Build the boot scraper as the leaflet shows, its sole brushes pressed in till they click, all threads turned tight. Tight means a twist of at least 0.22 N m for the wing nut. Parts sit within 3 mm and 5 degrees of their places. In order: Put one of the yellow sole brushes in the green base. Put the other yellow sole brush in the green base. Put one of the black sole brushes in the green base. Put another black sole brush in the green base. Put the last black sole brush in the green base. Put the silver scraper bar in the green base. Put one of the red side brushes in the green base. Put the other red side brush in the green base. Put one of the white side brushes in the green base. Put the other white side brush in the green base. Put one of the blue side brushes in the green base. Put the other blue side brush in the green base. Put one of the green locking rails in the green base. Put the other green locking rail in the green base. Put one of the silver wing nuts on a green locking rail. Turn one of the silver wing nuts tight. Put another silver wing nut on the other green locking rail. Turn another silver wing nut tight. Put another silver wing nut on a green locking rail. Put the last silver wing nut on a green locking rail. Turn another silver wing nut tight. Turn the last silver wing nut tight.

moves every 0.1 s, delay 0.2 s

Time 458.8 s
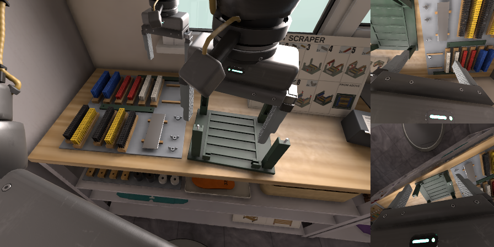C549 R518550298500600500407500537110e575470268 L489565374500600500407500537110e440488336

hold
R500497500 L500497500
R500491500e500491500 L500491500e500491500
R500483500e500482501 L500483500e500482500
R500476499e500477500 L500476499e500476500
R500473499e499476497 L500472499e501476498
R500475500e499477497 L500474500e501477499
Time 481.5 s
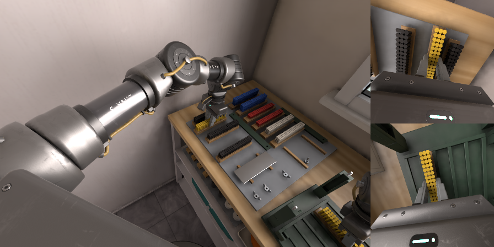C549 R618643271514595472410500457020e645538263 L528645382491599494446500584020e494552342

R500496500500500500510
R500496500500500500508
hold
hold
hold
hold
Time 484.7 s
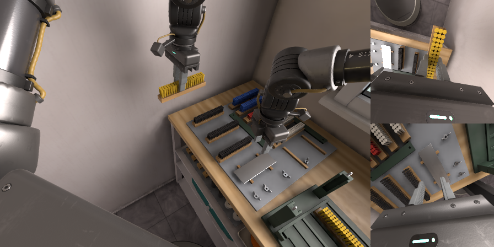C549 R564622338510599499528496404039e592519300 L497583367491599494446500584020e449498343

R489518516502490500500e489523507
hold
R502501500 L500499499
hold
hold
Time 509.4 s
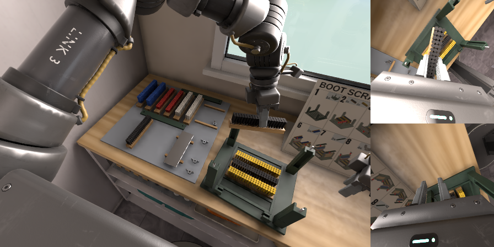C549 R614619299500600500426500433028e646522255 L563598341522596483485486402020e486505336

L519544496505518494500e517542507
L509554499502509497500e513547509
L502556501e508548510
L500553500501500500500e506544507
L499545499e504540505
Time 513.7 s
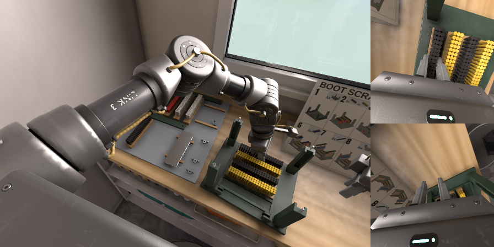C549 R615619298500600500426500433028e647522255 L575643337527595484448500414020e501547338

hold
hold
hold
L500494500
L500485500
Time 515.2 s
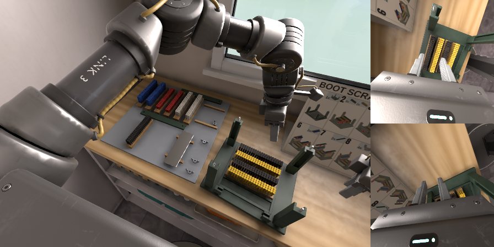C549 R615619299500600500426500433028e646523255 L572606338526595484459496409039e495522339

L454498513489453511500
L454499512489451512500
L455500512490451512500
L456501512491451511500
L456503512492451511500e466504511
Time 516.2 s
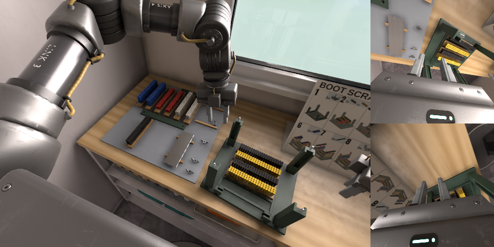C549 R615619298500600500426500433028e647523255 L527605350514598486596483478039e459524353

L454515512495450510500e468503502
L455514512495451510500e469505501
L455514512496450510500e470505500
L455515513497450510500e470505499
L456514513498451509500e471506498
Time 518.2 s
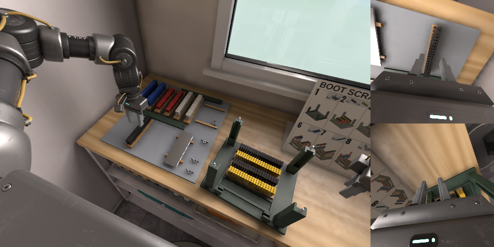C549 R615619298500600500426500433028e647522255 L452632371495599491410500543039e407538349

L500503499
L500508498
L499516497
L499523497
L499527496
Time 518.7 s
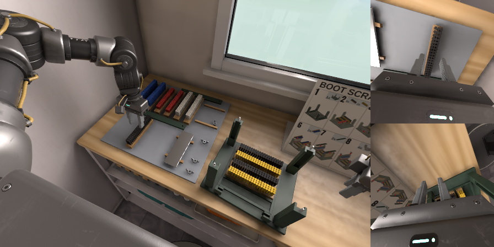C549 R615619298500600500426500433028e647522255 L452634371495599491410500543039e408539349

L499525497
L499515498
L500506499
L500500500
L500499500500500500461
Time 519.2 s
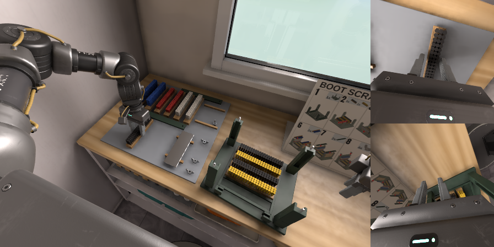C549 R615619298500600500426500433028e647522254 L451645369495599490410500543039e409546350

hold
L500500500
hold
hold
hold
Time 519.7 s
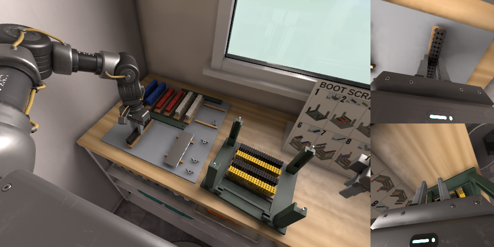C549 R615619298500600500426500433028e647522255 L451645369495599490410500543020e409546350

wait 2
L500493500
L500484500e498488499
L502471499500501500500e496480498
L505461497500502500500e496476497
L514458492500506499500e503471498
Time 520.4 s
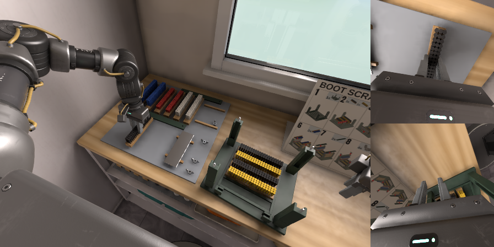C549 R615619298500600500426500433028e647523254 L451641369495599491410500543020e408544350

L523461485500511499500e512467500
L534465478501517500500e521470503
L543470473501521500500e530476506
L548473470500523499500e537476506
L549473470500523499500e543469503
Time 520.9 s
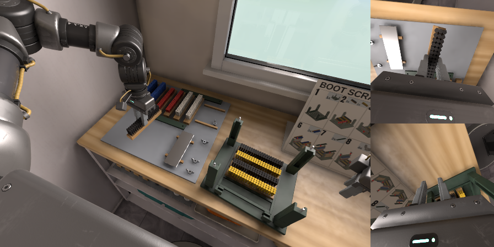C549 R615619298500600500426500433028e647522255 L463621362495600493420500560020e412529349

L548473470500523499500e546469500
L549473469500524499500e547473498
L549474469500524499500e547478496
L550475468500524500500e552476492
L551481468500525500500
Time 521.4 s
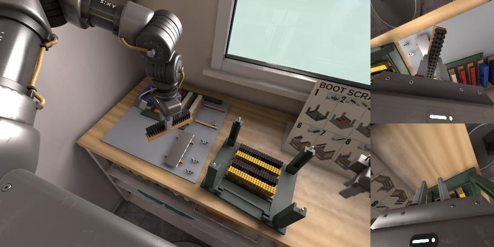C549 R615620298500600500426500433028e647523255 L489607346494600496452500588020e434515351

L553488467500525500500
L553494467500525500500
L552497467500525500500
L554498466500526500500e560494476
L554498466501526501500e559494471
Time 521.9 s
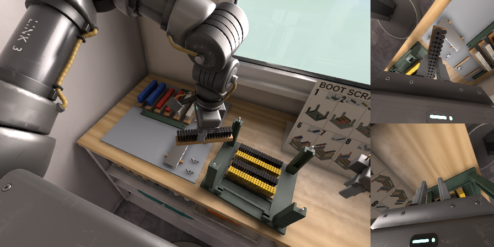C549 R615619298500600500426500433028e647523255 L516600329492600500496500600020e464506346

L553499466501526501500e557496467
L552502467500526501500e553500466
L544512472500522501500e546507470
L533524480500516500500e538521481
L518542489500509500500
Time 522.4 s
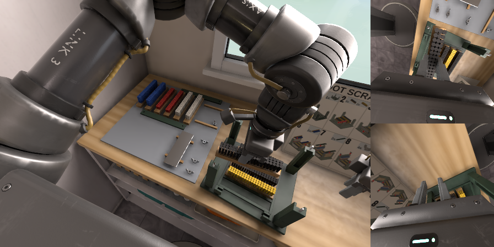C549 R615619299500600500426500433028e646523255 L544600312490599504542500591020e495505330

L505556498
L499559501
L499553501
L499544500
L499534500
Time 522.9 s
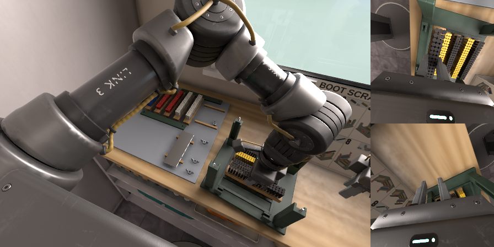C549 R615620298500600500426500433028e647523254 L551625308490599505552501585020e509522326

L500523500e502524503
L499514500e499520505
Le498510504
L499501500
hold
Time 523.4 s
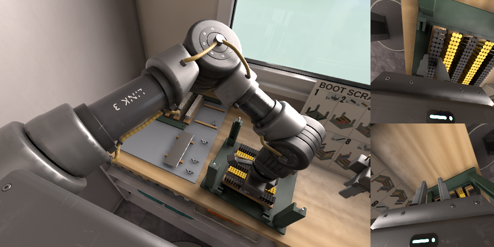C549 R615620298500600500426500433028e647523255 L550640308491599505552500586020e511538328

hold
L501501500499500498500
L501502500498500496500
L500503500498500497500
L500504500
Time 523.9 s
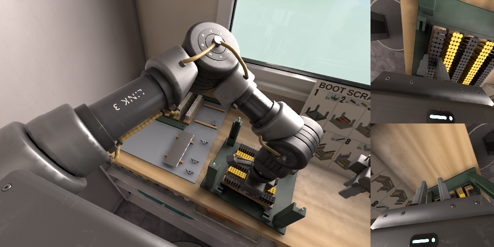C549 R615620298500600500426500433028e646523255 L551640308492600505552500586020e511538329

L500505499
L500504499500500499500
L499503501
L498502502500500500500
L498502501501500502500
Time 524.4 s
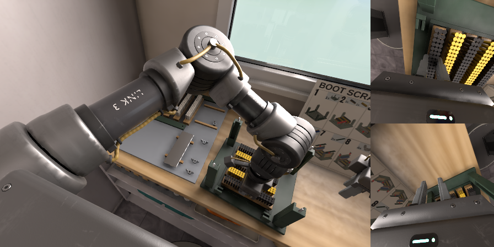C549 R615620298500600500426500433028e646523255 L551642308495600504552500586020e509540331

L499503500502500503500
L501503499502500503500
L501503499
hold
hold
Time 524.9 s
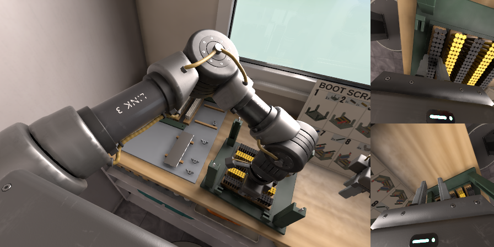C549 R615620298500600500426500433028e646523255 L550644308491599506552500586020e511541329

L500503500
L500504500
L500507500
L500510500
L500511500e499515501
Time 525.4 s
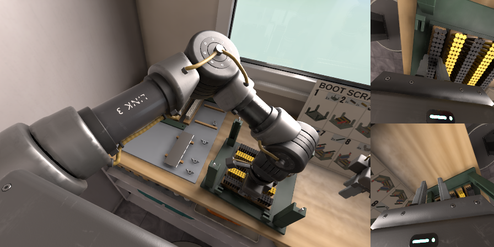C549 R615620299500600500426500433028e647523255 L551644308491599506552500586020e512542329

L500511500e498516501
L500509500e498512503
L500505500
L500501500
L500498500
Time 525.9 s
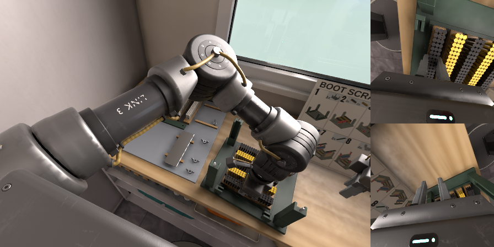C549 R615619299500600500426500433028e647523255 L551644308491599506552500586020e511544329

L500497500
hold
hold
L500497500500500500510
L500497500500500500508
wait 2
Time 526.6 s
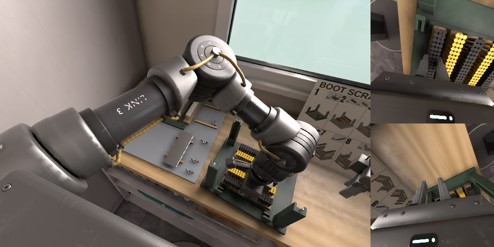C549 R615619298500600500426500433028e647522255 L550644308491599506552500586020e511544329

hold
hold
hold
hold
L500494500
L500485500
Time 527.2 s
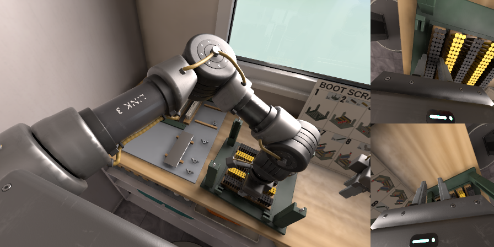C549 R615619298500600500426500433028e647523255 L551643308491599506552500586028e511543329

L500471500
L500460499
L500453500e494459498
L500450500e493451494
L499449500e491455494
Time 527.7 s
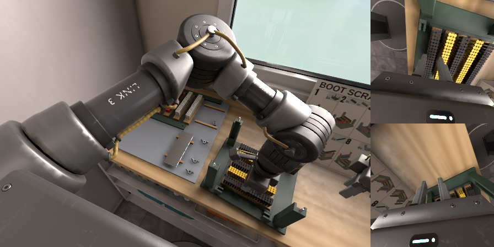C549 R615619298500600500426500433028e647523255 L551630308491599506552500586028e509536330

L497452501499502500540e488462496
L487463509498510500540
L473476518497519500540
L459487528497529500540
L451495535496536500527
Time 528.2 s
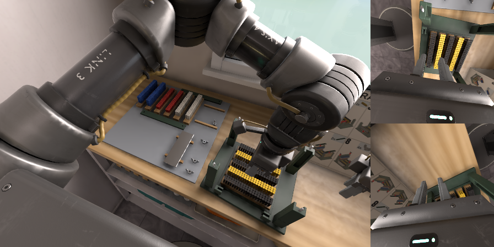C549 R615619299500600500426500433028e646523255 L547607310492600505560501580039e503514329

L448500536496539500500
L447501536496539499500e440493525
L449505534497538499500e441496521
L452511533497537499500e445504518
L457527530498533499500
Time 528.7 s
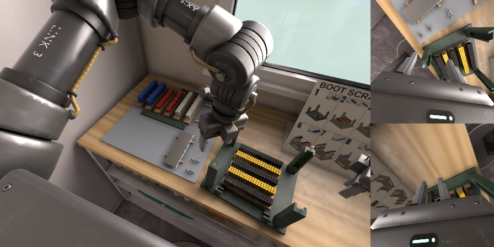C549 R615620298500600500426500433028e647523255 L521605328496600503596503527073e475509343

L464541526498528499500
L466549523499526499500
L469549522499524499500
L474544517500519499500e480530509
L482537512500513499500
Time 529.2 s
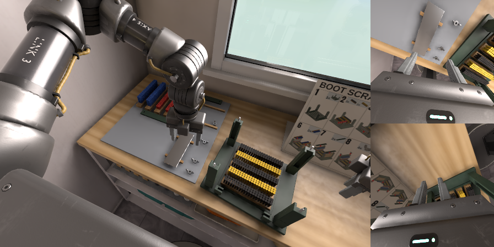C549 R615619298500600500426500433028e647523254 L501623342499600500596501473073e452519352

L491521506500507500500
L497508503501503500500
hold
hold
hold
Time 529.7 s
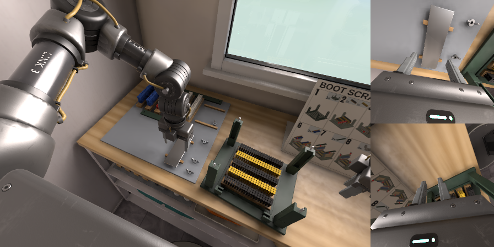C549 R615619298500600500426500433028e647523255 L494636347500600500590500457073e446530355

hold
L500502500
L500506500
L500513500e498516503
L500519500499499500500e496525504
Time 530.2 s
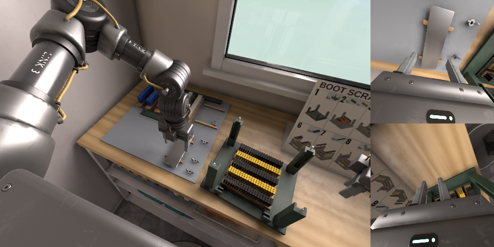C549 R615619298500600500426500433028e647523255 L494636347500600500590500457073e446530355

L499524500
L500525500
L500518500
L500510500
L500504499
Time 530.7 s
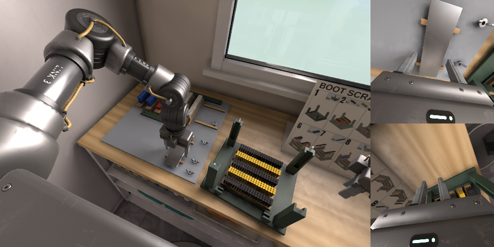C549 R615620298500600500426500433028e647523255 L494648346500600499591500458073e446541357

hold
L500500500
L500500500500500500460
L500500500500500500460
L500500500500500500460
hold
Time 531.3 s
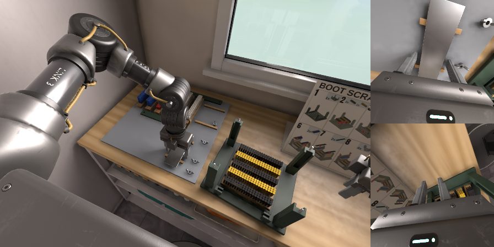C549 R615620298500600500426500433028e647523255 L494650347500600499591500458073e446544357

L500500500500500500460
L500499500500500500490
L500499500500500500490
L500499500500500500490
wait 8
R495492504501495501500 L500490500
R489484509502489502500 L500479499
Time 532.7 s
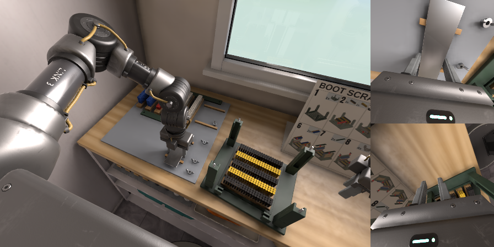C549 R615620298500600500426500433028e647523255 L494650347500600499591500458055e446544357

R480473515502481504500 L503465499500500498500
R472467519503474505500 L506454498499500496500
R467465524505469506500e484478511 L516450497496500491500
R464469526506466506500 L525453494494499485500e477477494
R462472529507464505500 L534455493492499481500
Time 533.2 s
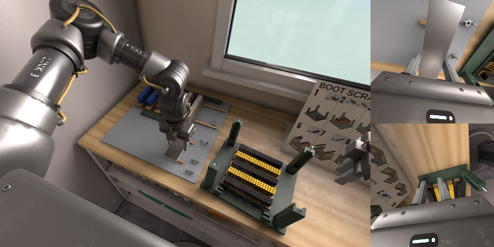C549 R605608306494600503450499413028e644517257 L496634346504600498591496458055e443535356

R461475530508463505500 L539456493491499478500
R460477531509462505500 L540459492490499476500
R459477531510461505500 L540462492490499476500
R459476531512461505500e480489517 L540466492490499477500
R459476531513462505500e479488516 L541469492489499476500
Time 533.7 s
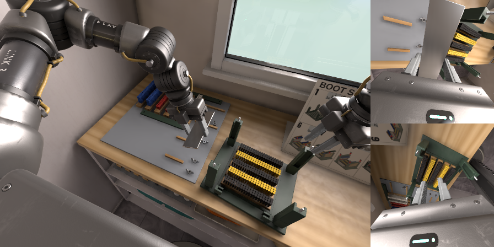C549 R585594321481598508515511402028e634509265 L515611342539590483582457463055e429528354

R461476530514463504500 L540474492489499476500
R461477530515463503500 L540477492489499476500
R463478528515466502500 L538480493490498477500e498530502
R467481524514471502500 L534482494491498479500
R476486517511479502500 L526487495493499484500
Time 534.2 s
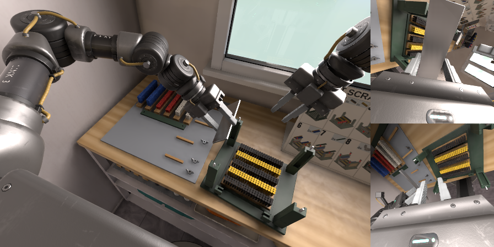C549 R564581337467593513571534439028e622503275 L536597338572562469557422476055e423540354

R486490511508487501500 L518491496495500489500
R494495505504494501500 L509495498497500494500
hold
hold
R500500499500500500500
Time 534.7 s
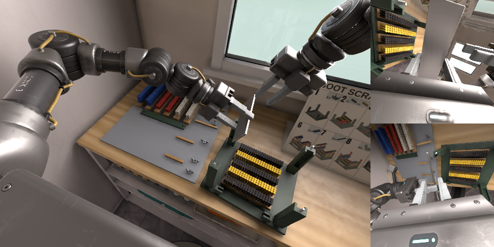C549 R555575344461591516584542466028e616501279 L546591337583542465540409485055e425550355

L500500499
hold
L500499499501500499500
R501500499
hold
L500499500
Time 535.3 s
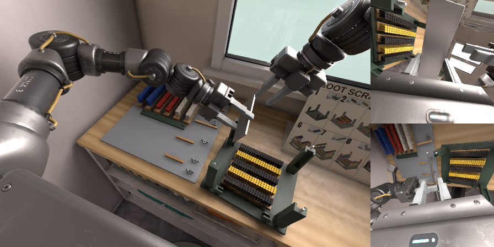C549 R555575344460590516584543466028e616501279 L546592336584542465539409484055e425550355

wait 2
R498504500
R495509501
R493516502
R491521503500501499500
R490522503e494509511
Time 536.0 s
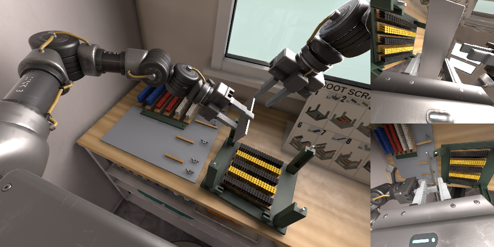C549 R554577344460590516584543466028e616502280 L546592336584542465539409484055e425551355

R491520503e495509510
R493515502e496508508
R496510501e498506505
R498505501e499503502
Re500501500
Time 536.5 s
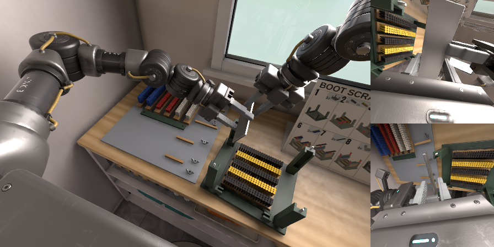C549 R550588346461591516584542465028e613508285 L546592336584542465539409484055e425551355

R500499499
R500498499500500500472
hold
hold
hold
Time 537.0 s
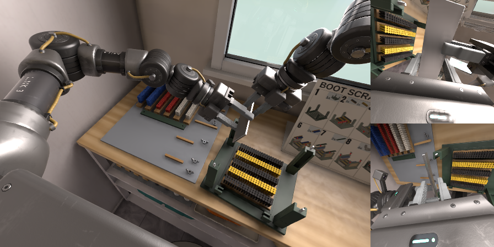C549 R549589346461591516584542465028e613509285 L546592336584542465539409484055e425551355

hold
hold
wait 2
L500500500500500500516
hold
hold
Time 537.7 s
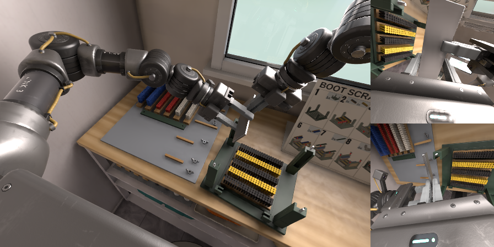C549 R549589346461591516584542465005e613509285 L546592336584542465539409484055e425551355

hold
hold
hold
L500500499
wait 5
L500500499
hold
hold
hold
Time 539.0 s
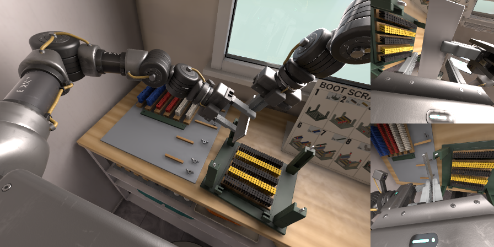C549 R549589346462591516584542465005e613509285 L546592336584542465539409484071e425551355

R501500499 L495498501
R502500497500499500500 L490496504
R503501492501495498500 L482495510501499502500
R502501484503488495500 L477497515503499503467
R499502471506477490500 L472505522507498506500
R496503460507466485500 L469514530510497510500
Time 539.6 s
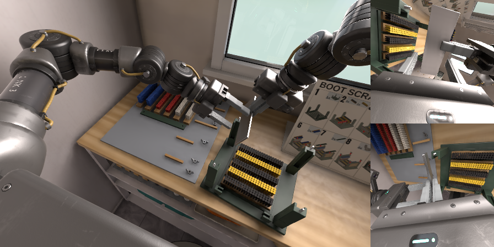C549 R550590344463592515587540470005e613508285 L540591339583544466541410484071e421550354

R494503452507458483500e479469494 L467521536512496514500e489479496
R493503450505455482500 L466525540514496515500e494479497
R493504448503453483500 L465527541515496516500e496482498
R493506448501452484500 L464528541515496517500e499484498
R494511452499455486500 L465527541514496517500
